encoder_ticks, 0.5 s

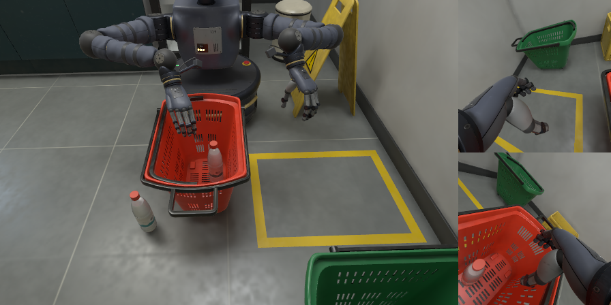R joints 101 35 -95 103 63 -60 56, 604 -59 408, 14 5 -99, 92 36 15, 81, tips 15 -1 124, 21 95 125, 4 95 125, -12 94 122, -28 96 107. L joints 95 57 -77 105 58 -89 86, 600 300 455, 18 -16 -97, -79 -61 -5, 78, tips 15 0 124, 21 -93 125, 4 -93 125, -12 -94 122, -28 -95 107. Torso joints 30. Camera 1301 72 1004, -69 1 -73, 3 100 -2
3198,2448,972,3215,2764,1366,2684,81,15,-1,124,21,95,125,4,95,125,-12,94,122,-28,96,107,3128,2702,1167,3247,2712,1040,3030,78,15,0,124,21,-93,125,4,-93,125,-12,-94,122,-28,-95,107,30

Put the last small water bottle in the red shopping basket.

3162,2525,992,3025,2936,1483,2329,80,15,-1,124,21,95,125,4,95,125,-12,95,122,-28,96,107,3130,2701,1168,3245,2714,1038,3028,78,15,-1,124,21,-94,125,4,-93,125,-12,-95,122,-28,-95,107,28
